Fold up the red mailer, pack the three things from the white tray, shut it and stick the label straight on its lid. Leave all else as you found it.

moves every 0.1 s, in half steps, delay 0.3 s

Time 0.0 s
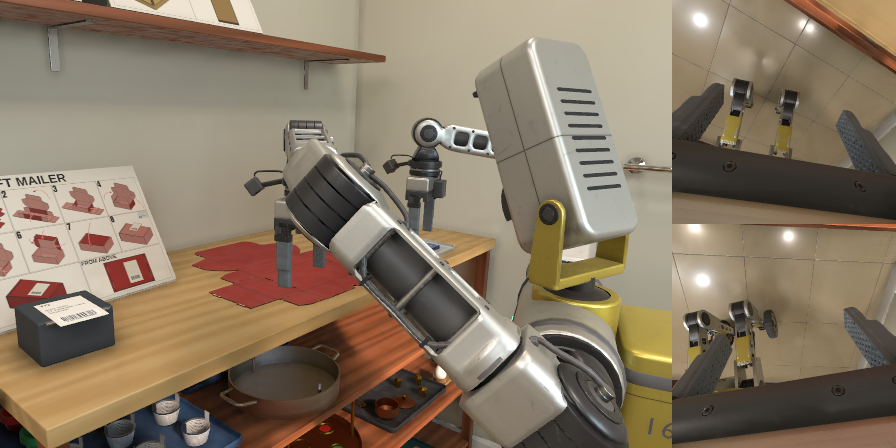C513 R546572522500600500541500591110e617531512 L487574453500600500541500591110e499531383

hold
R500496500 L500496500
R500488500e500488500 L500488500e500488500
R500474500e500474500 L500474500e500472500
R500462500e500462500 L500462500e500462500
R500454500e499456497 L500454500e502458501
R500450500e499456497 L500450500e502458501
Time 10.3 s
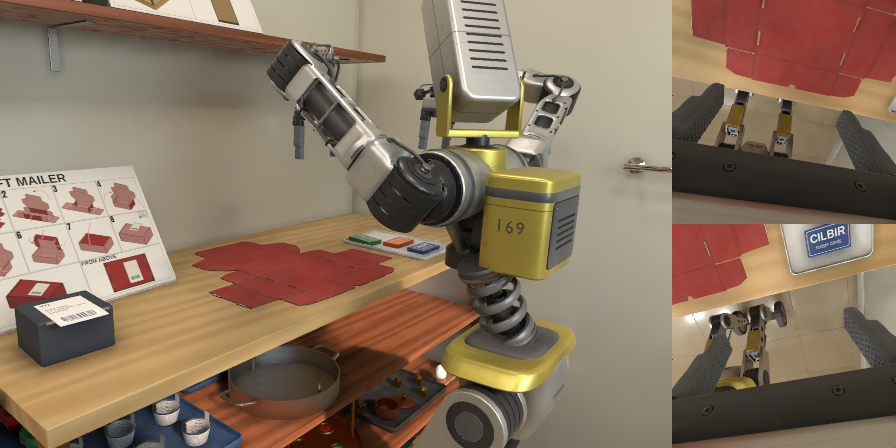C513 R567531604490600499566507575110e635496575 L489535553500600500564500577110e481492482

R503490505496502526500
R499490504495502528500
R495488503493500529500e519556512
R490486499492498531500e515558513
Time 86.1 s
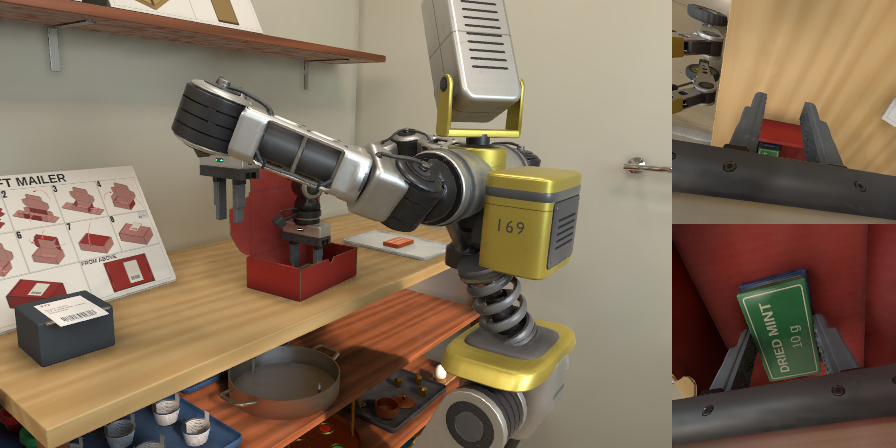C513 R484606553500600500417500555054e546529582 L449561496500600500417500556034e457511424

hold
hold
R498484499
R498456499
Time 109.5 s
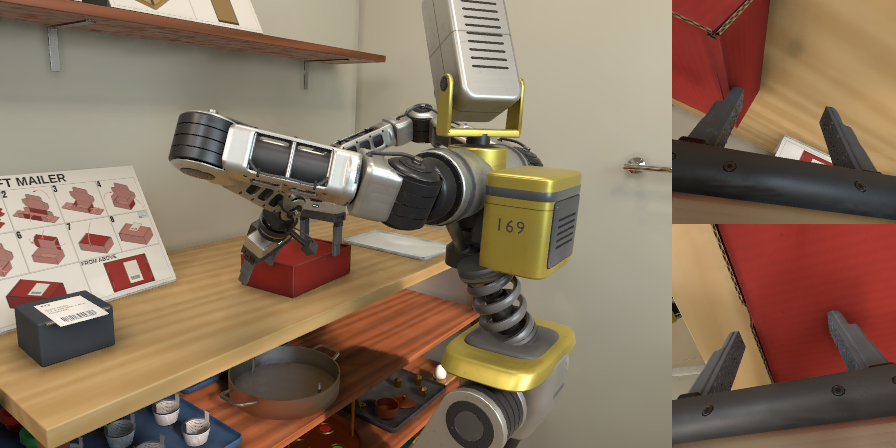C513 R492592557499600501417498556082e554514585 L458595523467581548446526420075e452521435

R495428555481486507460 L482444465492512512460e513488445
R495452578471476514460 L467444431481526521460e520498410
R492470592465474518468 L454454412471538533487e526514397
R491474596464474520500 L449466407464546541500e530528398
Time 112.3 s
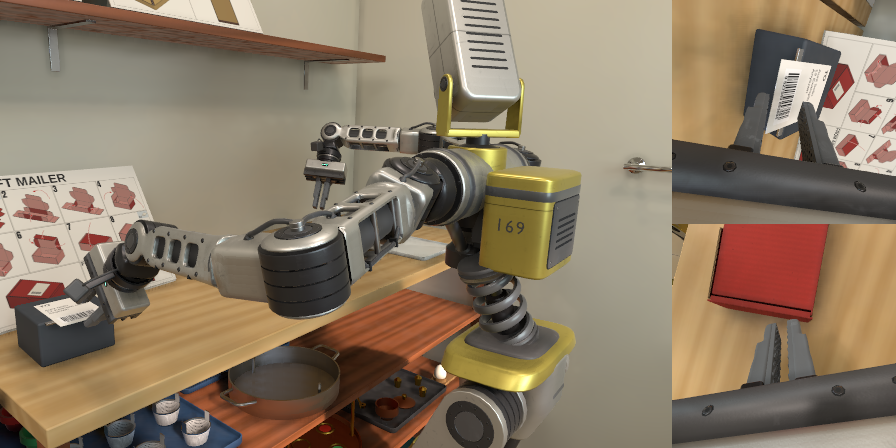C513 R489573596484586451403494522009e565527595 L399590447435564541453423543030e491547377

L497484501
L497470503500500500470
L499478504
L499492502
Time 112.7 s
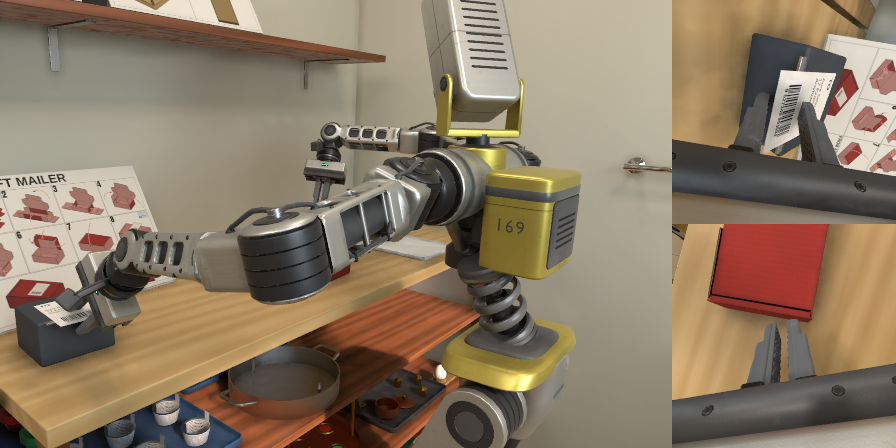C513 R489572596484586451403494522009e565527595 L396593448434564540452423543030e486545379

hold
hold
hold
L492480506508500509500
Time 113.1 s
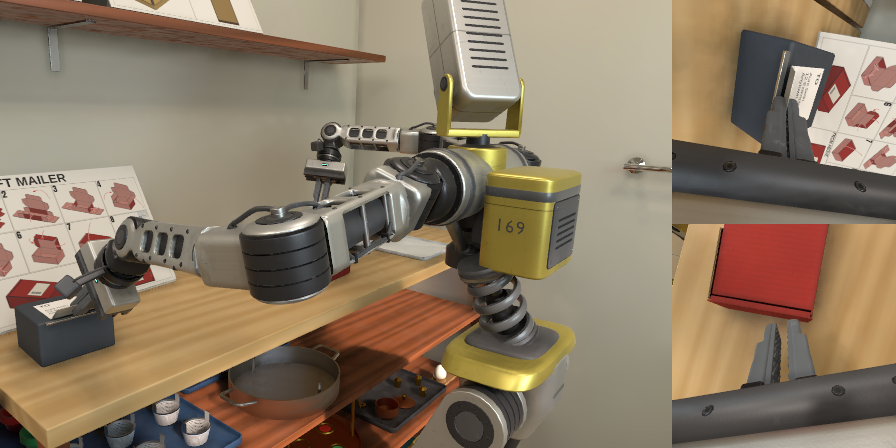C513 R490572596484586451403494522009e565527595 L396589449434564541452423543000e486545379

L486462510516500517500
L473450521523498526500
L469458524523498526500
L471454527521500526500
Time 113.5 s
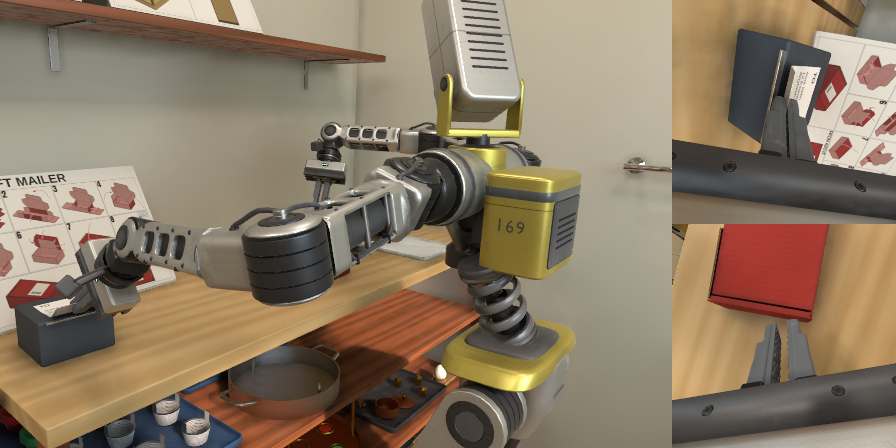C513 R490572596484586451403494522009e565527595 L396586449432559543456420540000e487545379

L475450526519502521500
L479440521511502512500
L490434520505500506500
L522444543
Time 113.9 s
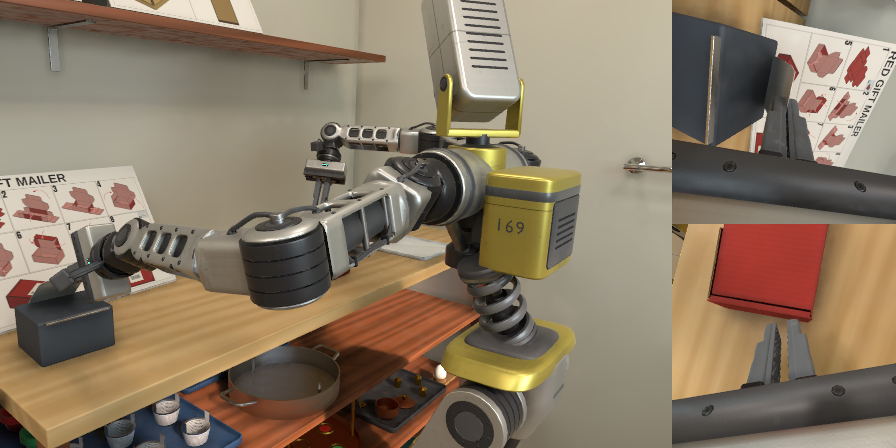C513 R490572596484586451403494522009e565527595 L389576455423539551471408526000e486546379

L557460566
L579478583497498497500
L587494590494496492500
L588502594494496492500
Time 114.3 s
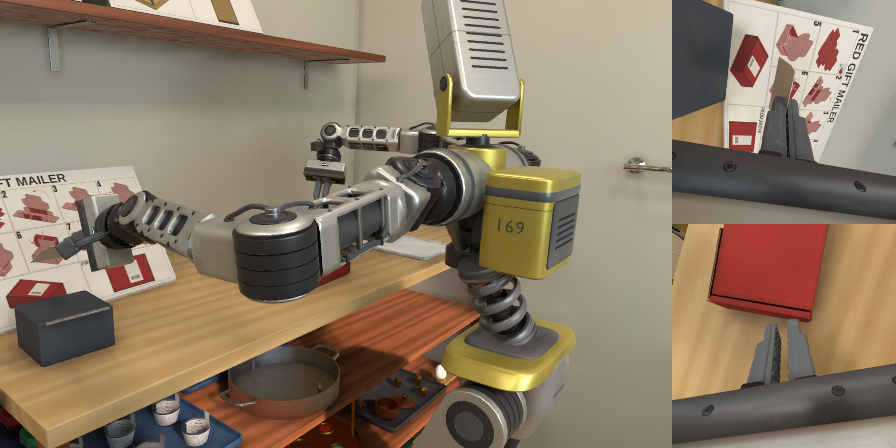C513 R489572596484586451403494522009e565527595 L391564462422534552475406523000e484545381

L588504593494496492500
L588502593492496491500
L588500594493496489500
L590504595493496489500
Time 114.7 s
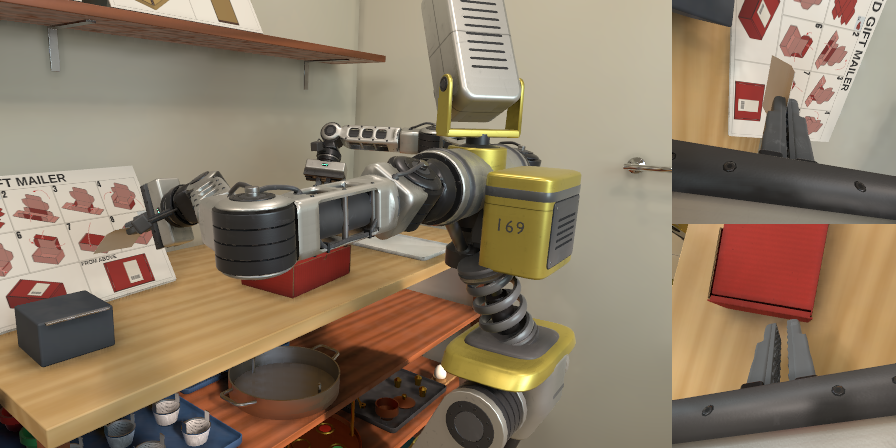C513 R489572596484586451403494522009e565527595 L410563482422539549470408526000e477541385

L590504593494496492500
L590502593494496492500
L588500593493496489500
L588500594493496489500e484446658
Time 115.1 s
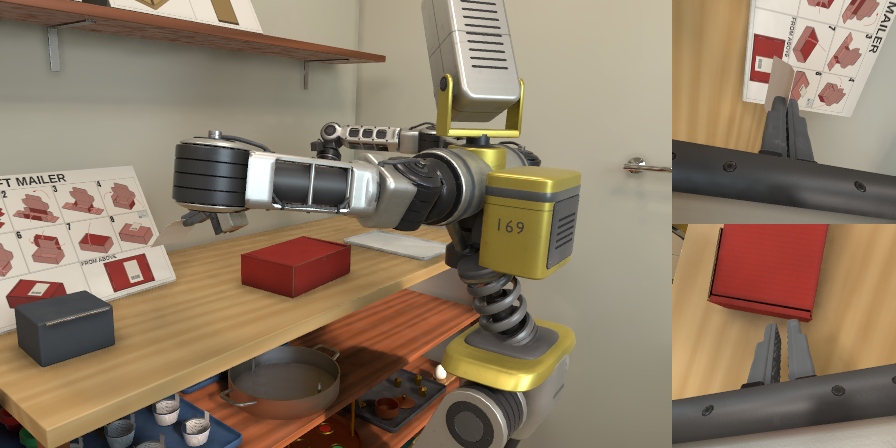C513 R489572596484586451403494522009e565527595 L430563502424547544463412530000e462527404

L590502595492496491500e504452662
L590500593492496491500e519468655
L590502593492496491500e529484643
L590502593494498492500e544492635
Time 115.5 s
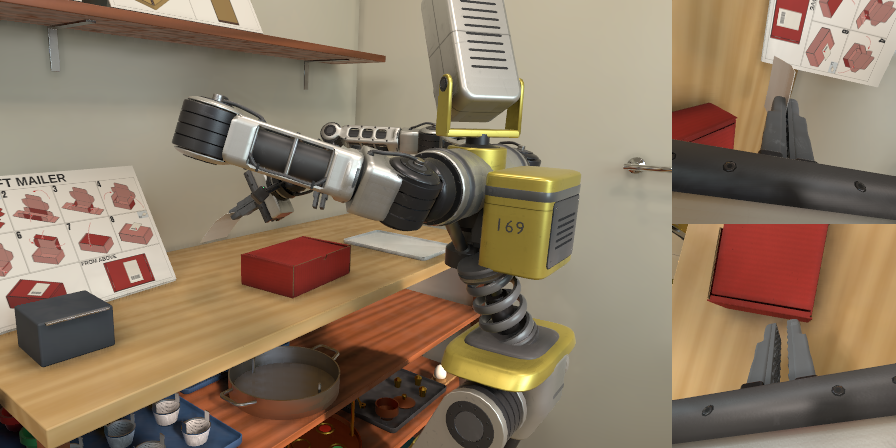C513 R489572596484586451403494522009e565527595 L449563522426554539456416532000e454516436

L592502594494498492500
L590502593496498492500
L585506589497498495500
L561520565
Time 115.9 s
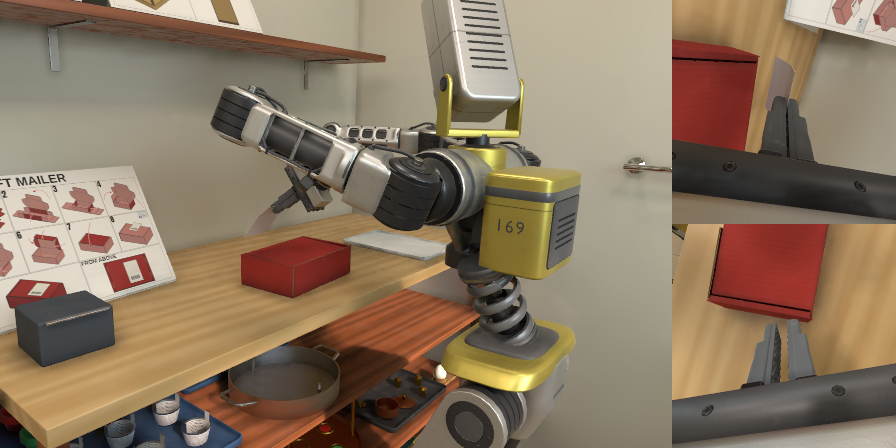C513 R489573596484586451403494522009e565527595 L468564542428561533450421535000e460511469

L537530537
L512522514
hold
L500502500
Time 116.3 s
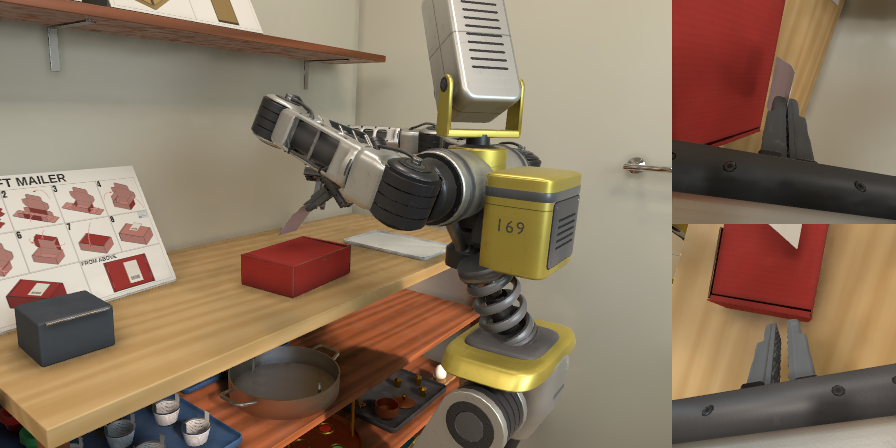C513 R490572596484586451403494522009e565527595 L484567558429564531447423536000e473513491

hold
L498504499
L497522501
L495540503
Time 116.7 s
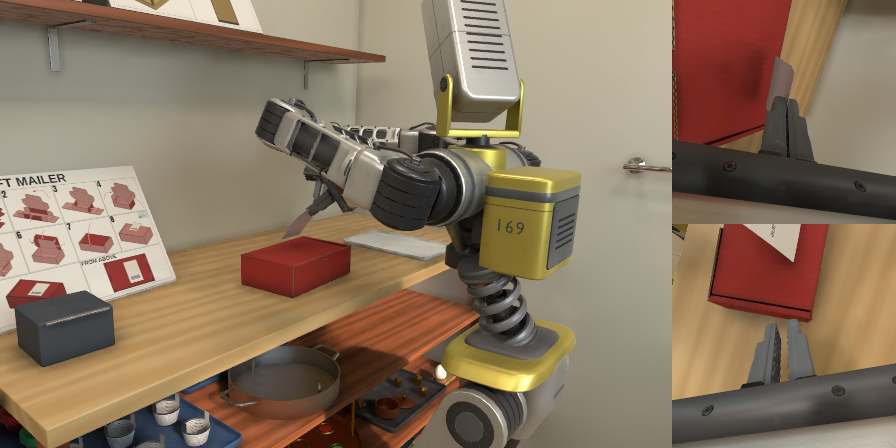C513 R489572596484586451403494522009e565527595 L485568559429563531447423536000e475515493

L497544503
R495504494500500500491 L500540500
R479518466 L508536496
R461532436 L511536493501500503500
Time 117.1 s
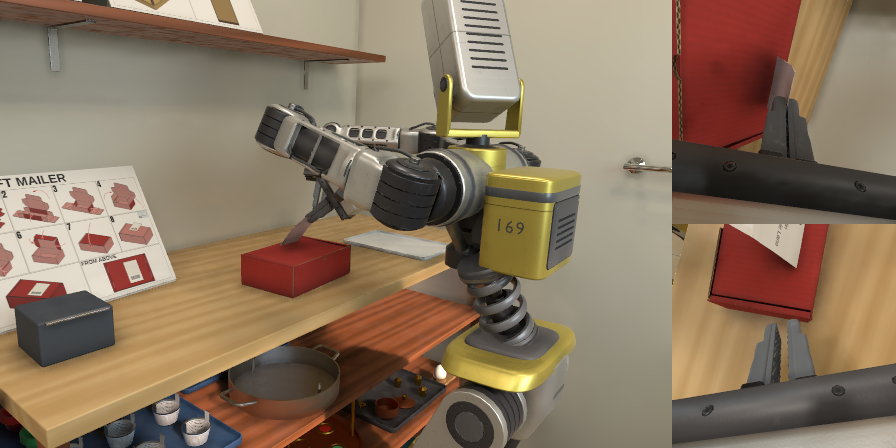C513 R489572596484586451403494522009e565527595 L485574560429564531447423536000e474518494

R454540421500502500500e474510490 L511536491503500505500
R454540421 L511536491503500503500
R451540422 L510532495
R450540426 L506526495
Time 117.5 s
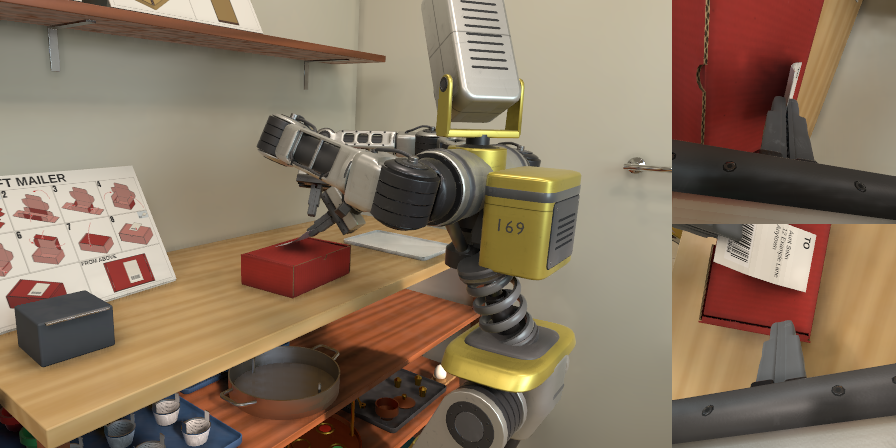C513 R484577586484586451403494522000e563529594 L486582559428562532448422535000e475522496

R458532439 L503514497
R471524458e474506482
R486528479
R495532494 L500500500
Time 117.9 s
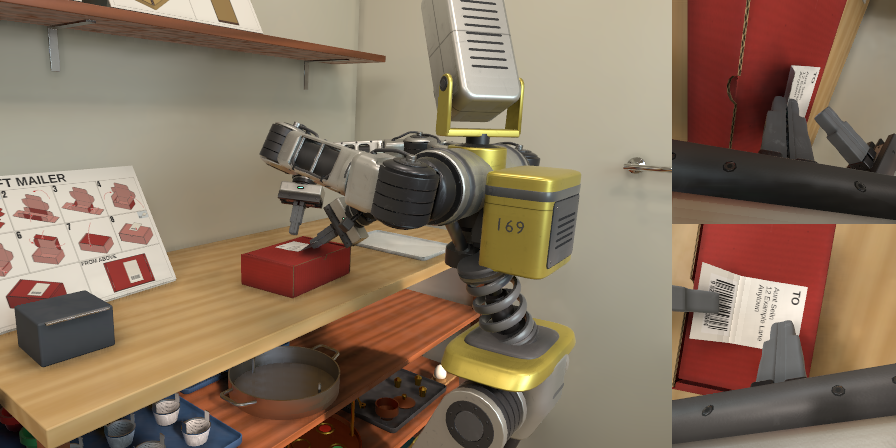C513 R473586570484586451403494522000e555532590 L488589558428561533449421535000e476526498

R500522500
hold
L500500500
L502496501500500500510
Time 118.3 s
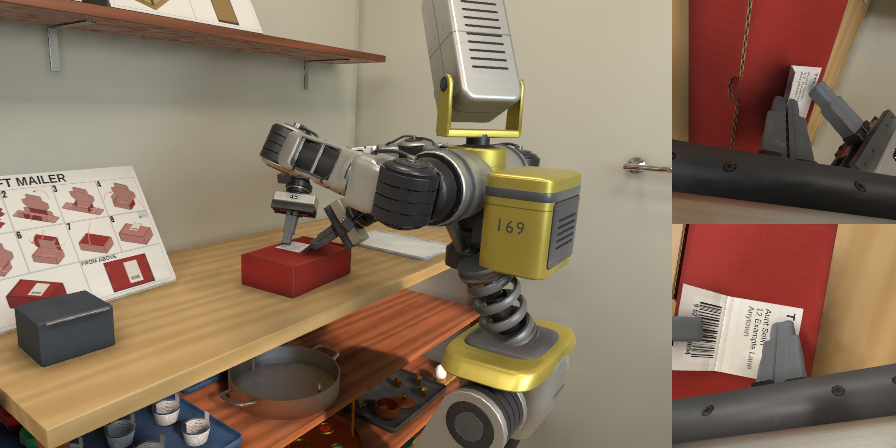C513 R470590566483585451403493523000e551535587 L488588557428561533449421535000e476526498

L503492499
L508490496
L516486490
L521480486
